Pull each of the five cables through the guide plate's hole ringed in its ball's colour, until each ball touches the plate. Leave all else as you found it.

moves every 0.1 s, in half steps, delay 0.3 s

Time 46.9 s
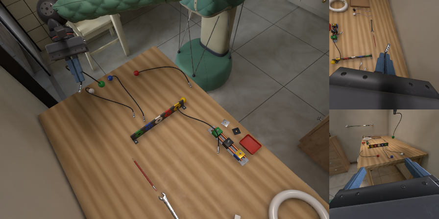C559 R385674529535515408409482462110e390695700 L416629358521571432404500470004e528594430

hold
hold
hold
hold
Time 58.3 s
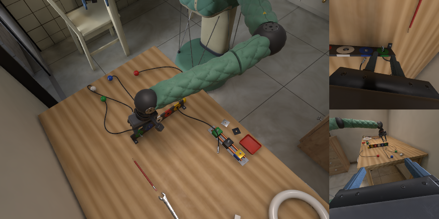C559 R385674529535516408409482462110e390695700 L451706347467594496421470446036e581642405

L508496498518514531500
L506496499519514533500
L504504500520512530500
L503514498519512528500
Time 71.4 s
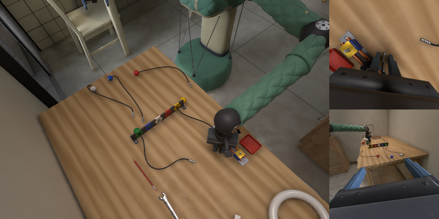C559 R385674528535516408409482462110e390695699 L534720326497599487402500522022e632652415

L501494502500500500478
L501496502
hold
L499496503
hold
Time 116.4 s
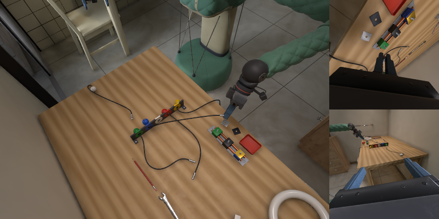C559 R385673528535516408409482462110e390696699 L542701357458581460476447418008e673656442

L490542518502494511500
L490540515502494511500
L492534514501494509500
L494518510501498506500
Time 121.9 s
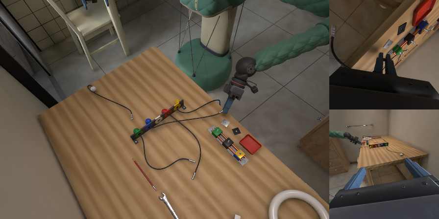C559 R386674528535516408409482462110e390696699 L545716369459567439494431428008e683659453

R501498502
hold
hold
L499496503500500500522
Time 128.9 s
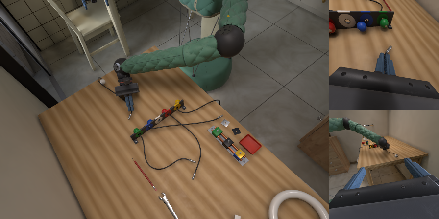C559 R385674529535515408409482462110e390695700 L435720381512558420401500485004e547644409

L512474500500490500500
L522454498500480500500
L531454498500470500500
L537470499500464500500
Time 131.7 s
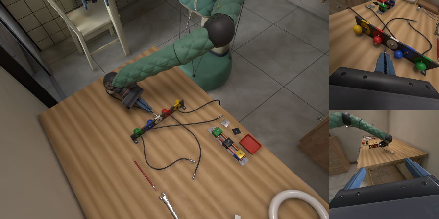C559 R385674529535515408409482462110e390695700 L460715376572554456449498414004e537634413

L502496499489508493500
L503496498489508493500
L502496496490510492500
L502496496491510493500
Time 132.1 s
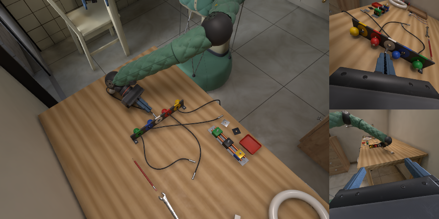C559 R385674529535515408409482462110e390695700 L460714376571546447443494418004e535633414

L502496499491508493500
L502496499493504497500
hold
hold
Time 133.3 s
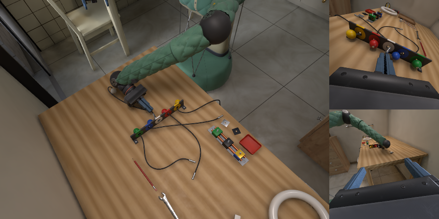C559 R385674529535515408409482462110e390695700 L462715376569535437435490424004e534632415

hold
hold
hold
L503498498504498502500
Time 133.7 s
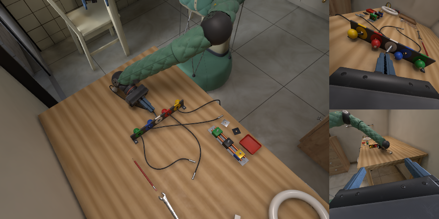C559 R385674529535515408409482462110e390695700 L463716377569535437436490424004e535632414

L503500498507498503500
L503502498508498505500
L502502499508496505500
L503502498508496505500
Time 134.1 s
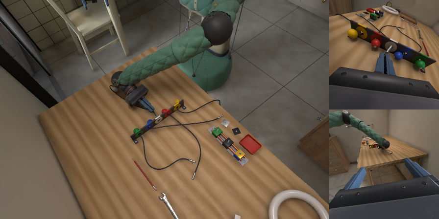C559 R385674529535515408409482462110e390695700 L463716377569537438436491423004e535632414

L502502499508496505500
L503502498508498505500
L503500498508498505500
hold
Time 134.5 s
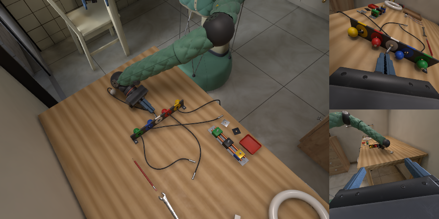C559 R385674529535515408409482462110e390695700 L463717376569542442438493422004e537633414

hold
hold
L503496501497498499500e481502507
L502492499493498497500
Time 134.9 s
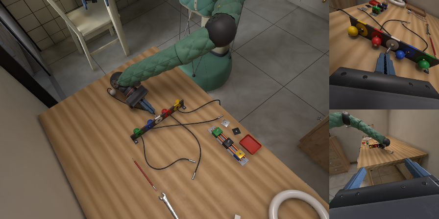C559 R385674529535515408409482462110e390695700 L463718376569547444439495421004e538634413

L502490499493500497500
L503492501493500497500
hold
L502496499
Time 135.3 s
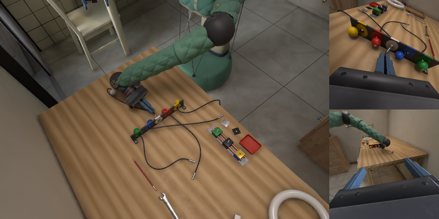C559 R385674529535515408409482462110e390695700 L463717376570545444440493420004e537633414

L504498495
L507496491
L508496490
L508496490
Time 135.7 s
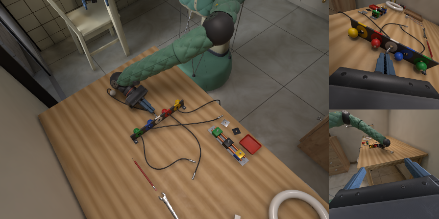C559 R385674529535515408409482462110e390695700 L463716376570542443440492421004e536632414

hold
hold
hold
hold
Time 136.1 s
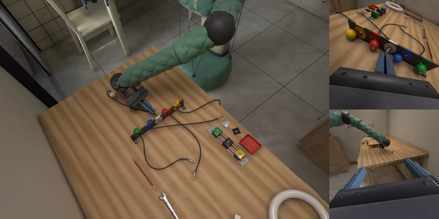C559 R385674529535515408409482462110e390695700 L464716374570542443440492421004e537632414

L508496493
L512496486
L514496480
L514496480
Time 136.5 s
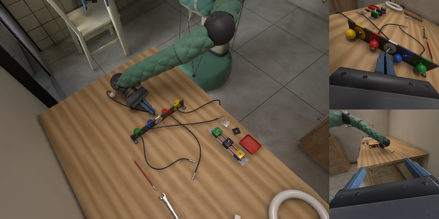C559 R385674529535515408409482462110e390695700 L464716374570542443440492421004e537632413

L515496482
L513496483500500500512
hold
L505498497
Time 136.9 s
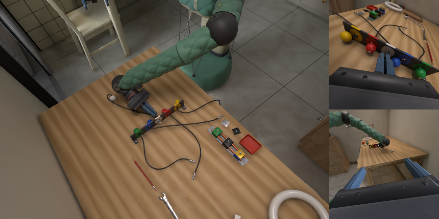C559 R385674529535515408409482462110e390695700 L466716370570542443440492421004e539632413

hold
hold
hold
L500492500
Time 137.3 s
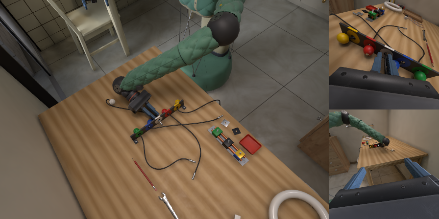C559 R385674529535515408409482462110e390695700 L468716368570542443440492420016e541632412

L496468500
L491446501501502502520
L496446500507508512500
L505462497514514524500
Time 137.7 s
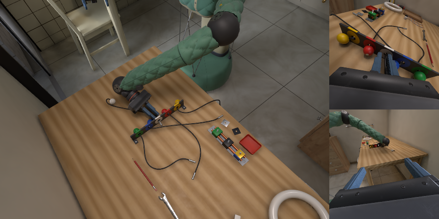C559 R385674529535515408409482462110e390695700 L467715368570542443440492420016e541632412

L512476493516516530500
L513486495516516530500
L511488496516518530500e570496489
L510486494517518532500e573500489
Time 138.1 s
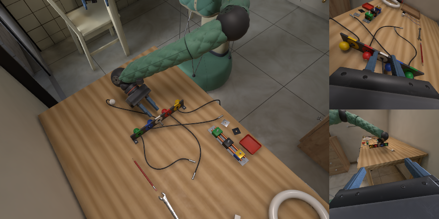C559 R385674529535515408409482462110e390695700 L467705368561553441435490424036e548626412

L511486496518518531500e574504491
L511486496518518531500
L512488493517518532500
L510490494517516532500
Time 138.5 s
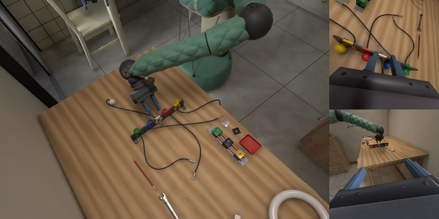C559 R385674529535515408409482462110e390695700 L468703367539571442429483431036e565624409

L510488494517518532500
L510488494516518530500
L511486496517518532500
L510488497518518531500
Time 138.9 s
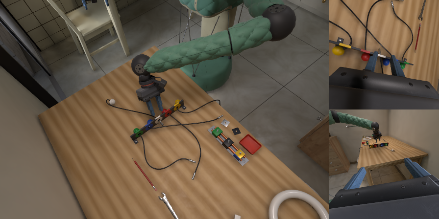C559 R385674529535515408409482462110e390695700 L470701366515584448426475438036e584627408

L509488495518518531500e561524505
L509488495517518532500e555522507
L510486497517518532500
L510486497517518532500
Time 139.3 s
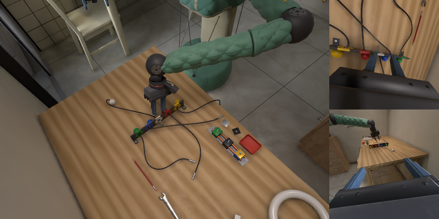C559 R385674529535515408409482462110e390695699 L472699364489590459424465444036e601632408

L507486496517518532500
L507488496518518531500
L508488498518518531500
L508488498517518532500
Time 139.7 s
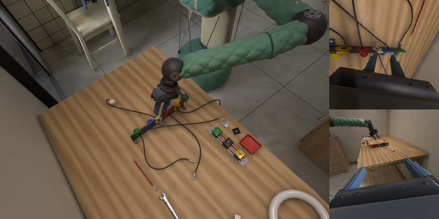C559 R385674528535516408409482462110e390695699 L473697364467590471426456449036e614637411

L508500498517518532500
L505516497516516530500
L501552497512512523500
L499582498508508514500
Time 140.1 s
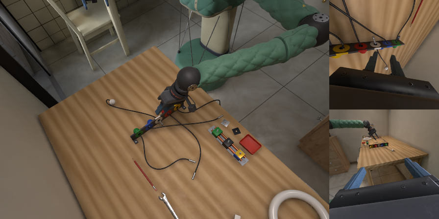C559 R385674528535516408409482462110e390696699 L475695362442581490432445452036e624643413

L498582501505506509500e485522495
L499558503
L499526503500500504500
L500506504501500502500
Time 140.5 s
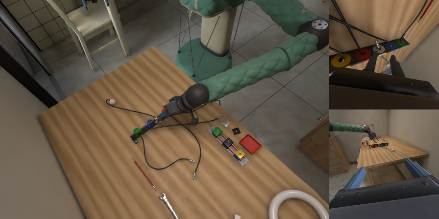C559 R385674528535516408409482462110e390696699 L475708362431572501436439453036e627650414

hold
hold
hold
L501496502
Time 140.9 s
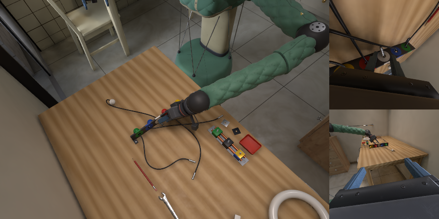C559 R386673528535516408409482462110e390696699 L475713362429571502437438453036e627652413

hold
L499494503
hold
L499496503
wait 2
L499496503502498492486
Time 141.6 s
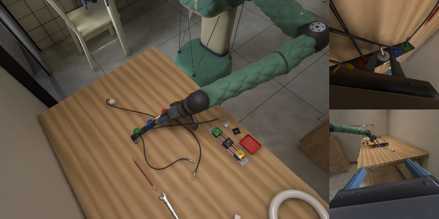C559 R385674528535516408409482462110e390696699 L475713362429571502437438453036e627652413

L499498503503496482500
L497496502504494475500
L496496500505494469500
L496496500507494465500
L497496502506492464500
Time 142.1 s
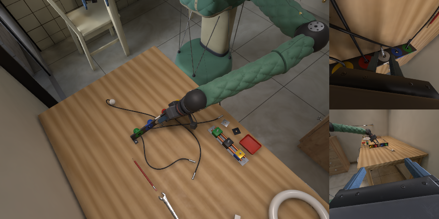C559 R385674528535516408409482462110e390696699 L474714362435576502433445451022e625650413

L498496501505492465500
L498492501505492465500
L499494503507492465500
L499494503507492465500
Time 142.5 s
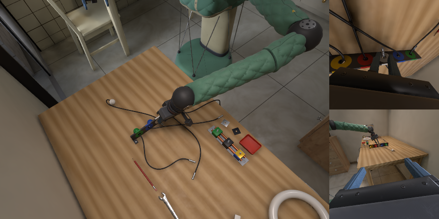C559 R385674528535516408409482462110e390696699 L474714362453588504425462445022e615645410

L498500501505494469500
L498506504504496475500
L500522504e452496494
L499534503501498495500
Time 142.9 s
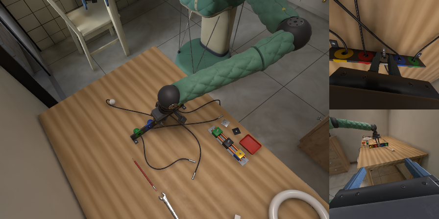C559 R385674528535516408409482462110e390696699 L473713362479597506422487439022e602640408

L501534502
L501526502
L501512502
hold
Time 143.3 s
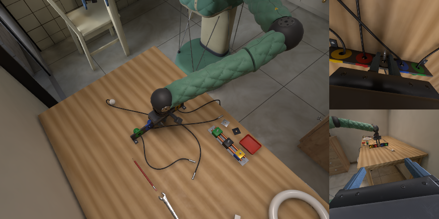C559 R385674529535516408409482462110e390695699 L473719362488599508422495437022e595639407

hold
L501496502500500500478
hold
hold
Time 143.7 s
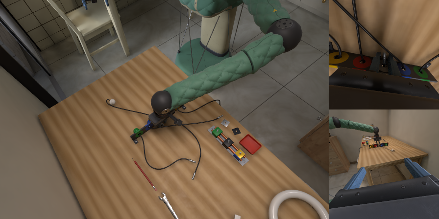C559 R385674528535516408409482462110e390695700 L473722362488599508422495438022e594640406

hold
hold
hold
hold
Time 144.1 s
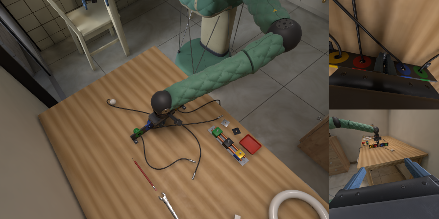C559 R385674528535516408409482462110e390695699 L472721362488599508422495437008e594640406

hold
hold
L507494503498496501500
L508488502497492499500
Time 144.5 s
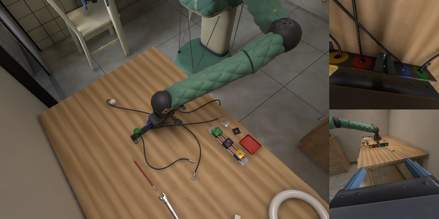C559 R385674528535516408409482462110e390695699 L472721362488599508422495437008e594640406

L511484503499488498500
L513484502501488497500
L514482501499488498500
L516478500497488499500
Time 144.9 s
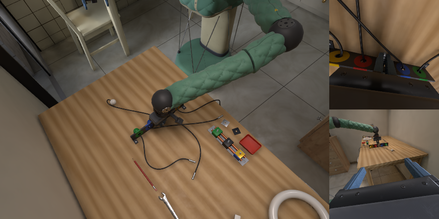C559 R385674528535516408409482462110e390695700 L473721362488599506425495434008e595640407

L521474499493488500500
R502496503 L527474498489488497500
L530476496488486495500
L533478497486486497500
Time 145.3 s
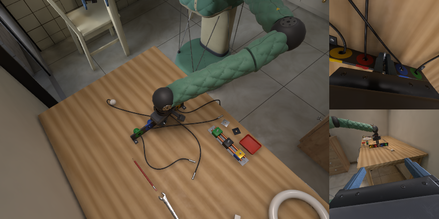C559 R385674528535516408409482462110e390695700 L474719362488599504430495429008e597638407

L543478498484486500500
L555478502480484502500
R501498502 L568480509477482504500
L576486518478482506500e577506520
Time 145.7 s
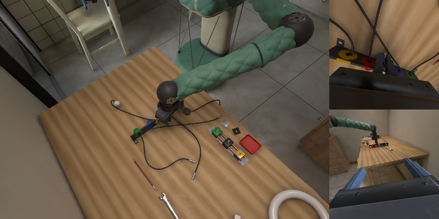C559 R385673528535516408409482462110e390695700 L480715361490599494438489422008e603636408

L579492527481484507500e582510524
L579498535482486508500
L579502539482486508500
L578500542484486507500
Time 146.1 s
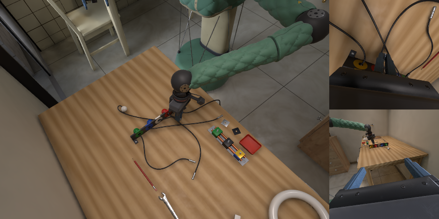C559 R385674529535515408409482462110e390695700 L493712362488597477449474418008e619637412

L578500542484488507500
L576502541485488509500
L565502536486490508500
L549500527490492503500
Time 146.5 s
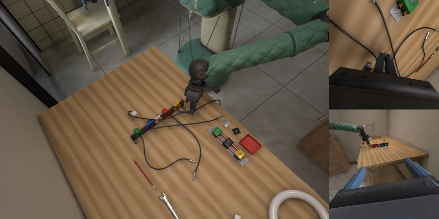C559 R385674528535516408409482462110e390696699 L511713371485591462460459418008e639643419

L528498516494496501500
R499498503 L511498507
hold
hold
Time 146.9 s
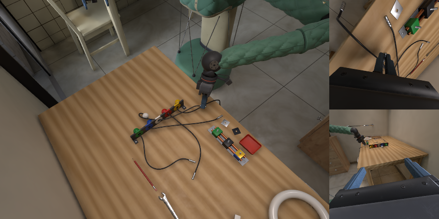C559 R386674528535516408409482462110e390696699 L523713377484586452468450420008e654651427

L501496502
hold
R501498502 L501496502
R501498502 L510498508
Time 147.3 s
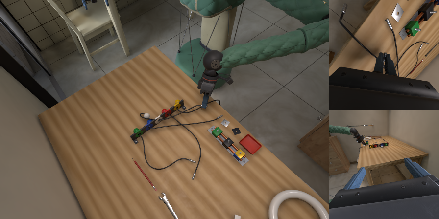C559 R385674528535516408409482462110e390696699 L524714377483586452469449420008e656652428

L524498521
L537496531501498497500
L545496536
L542498536501498497500
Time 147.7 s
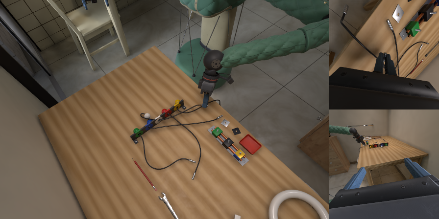C559 R385674528535516408409482462110e390696699 L524714378483586452469449420008e657652429

L542500536
L538498536499498498500
L533498532
L527498530500500496500
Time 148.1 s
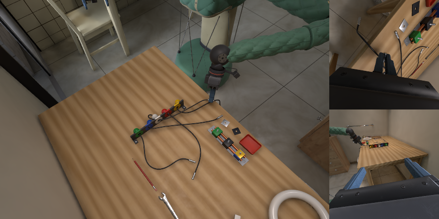C559 R386674529535516408409482462110e390696699 L533714385485586451469449420008e664656435

L526500531500500496500e513512513
L525500534e514518515
L526498531501498497500e513516513
L521500527e512504509
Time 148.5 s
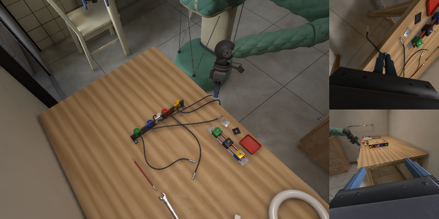C559 R385674528535516408409482462110e390696699 L539714392486586450469449420008e670659440

L513500522
L511500522
L512498521
L512498516500500500500
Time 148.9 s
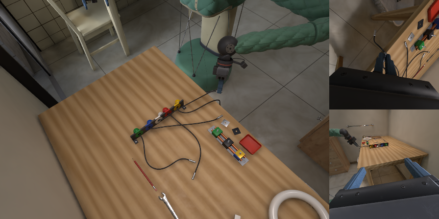C559 R386674528535516408409482462110e390696699 L544715397488586450470449419008e675662444

L509498511
hold
hold
L505496504
